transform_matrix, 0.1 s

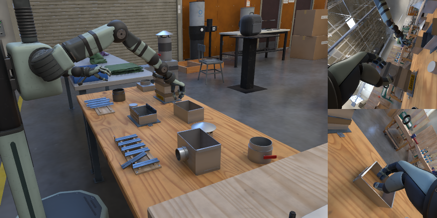R 677 -219 113, 2 2 -100, 99 -10 2, 16, tips 13 25 104, 20 54 105, 6 54 105, -9 34 55. L 470 215 188, 73 -38 -57, -24 64 -73, 36, tips 13 -15 105, 20 -63 105, 6 -63 105, -9 -34 55. Base. Camera -117 -1239 521, 53 77 -34, 82 -58 -4
right matrix: 0.104 0.994 0.019 0.677 0.994 -0.104 0.018 -0.219 0.020 0.017 -1.000 0.113; gripper: 0.016; thumb: 0.013 0.025 0.104; index: 0.020 0.054 0.105; middle: 0.006 0.054 0.105; ring: -0.009 0.034 0.055
left matrix: -0.643 -0.240 0.727 0.470 -0.666 0.644 -0.376 0.215 -0.378 -0.726 -0.574 0.188; gripper: 0.036; thumb: 0.013 -0.015 0.105; index: 0.020 -0.063 0.105; middle: 0.006 -0.063 0.105; ring: -0.009 -0.034 0.055
base: 0.000 0.000 0.000

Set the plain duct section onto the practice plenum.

right matrix: 0.134 0.991 0.010 0.700 0.991 -0.134 0.009 -0.243 0.010 0.009 -1.000 0.107; index: 0.020 0.053 0.105
left matrix: -0.643 -0.238 0.728 0.470 -0.666 0.644 -0.377 0.215 -0.379 -0.727 -0.573 0.188; thumb: 0.013 -0.014 0.105; index: 0.020 -0.064 0.105; ring: -0.009 -0.034 0.056
